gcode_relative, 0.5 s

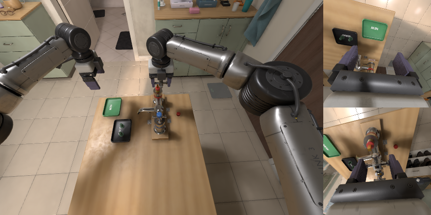R 633 -27 190, -1 0 -100, -1 -100 0, 57. L 656 248 208, 0 0 -100, 100 1 0, 90. Base. Camera 231 -4 592, 56 -4 -83, -6 -100 0

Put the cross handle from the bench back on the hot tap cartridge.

T1 G91 G1 X16.3 Y11.1 Z-11.0 A0.0 B0.0 C0.0 S47.0
